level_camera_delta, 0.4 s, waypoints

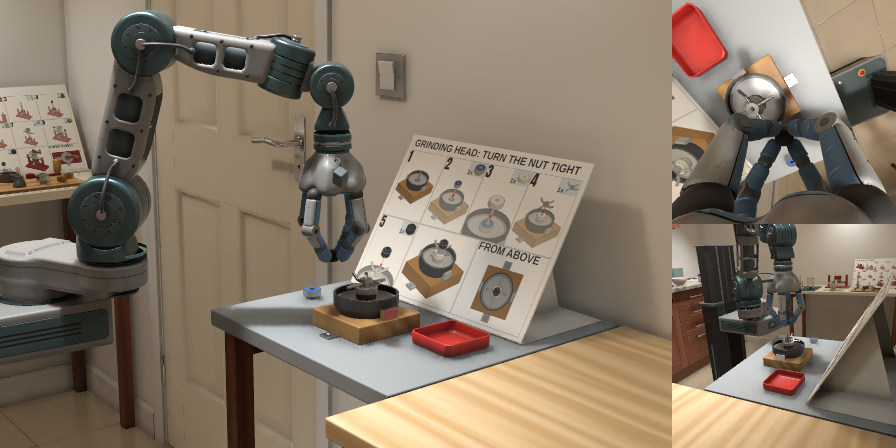R -5 399 1553, 1 100 0, -79 1 62, 20, tips 0 -19 157, 20 0 157, 0 20 158, -19 0 157. Base. Camera 523, 0 22 97, 100 0 0

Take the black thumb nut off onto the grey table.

R437549526500553500485t500513494i479500489m500476487r521500489 B500500500
